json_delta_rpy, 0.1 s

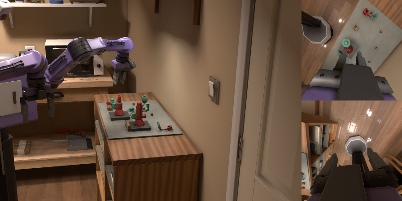R 423 32 214, 0 0 -100, 0 -100 0, 94. L 141 630 205, -26 3 -96, 12 99 0, 32. Camera 1726 -575 696, -71 64 -29, 67 74 2

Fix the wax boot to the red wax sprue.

{"left": {"position": {"x": -18.1, "y": 7.7, "z": -8.0}, "rotation": {"roll": -0.6, "pitch": -1.4, "yaw": -10.1}}}
